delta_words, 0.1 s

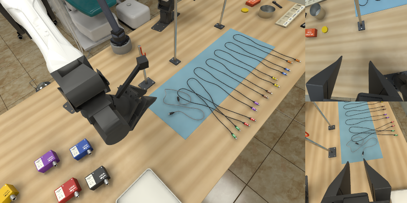R -52 421 305, 48 77 41, 70 -6 -71, 40. L 198 457 948, 42 87 -25, -86 29 -43, 75. Camera 568, -8 83 55, 100 10 0

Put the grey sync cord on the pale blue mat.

done
